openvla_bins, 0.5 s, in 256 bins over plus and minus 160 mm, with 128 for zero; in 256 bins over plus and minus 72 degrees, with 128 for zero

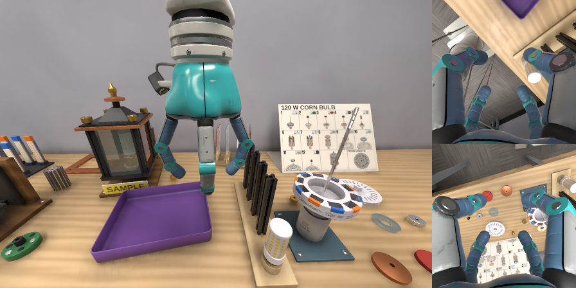R 352 -46 44, 1 91 42, -51 -36 78, 60, tips 0 -36 123, 36 0 123, 0 37 123, -37 0 123. L -14 33 199, 0 91 41, -11 -41 91, 60, tips 0 39 123, 34 0 123, 0 -34 123, -34 0 123. Base. Head 8 24. Camera 1127, 0 -91 -41

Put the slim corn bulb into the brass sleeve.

128 128 128 128 128 128 120 128 128 128 128 128 128 128 128 128 128 128 128 208 168 151 127 65 99 110 128 123 128 132 128 129 128 124 129 124 128 129 128 128 128 128 128
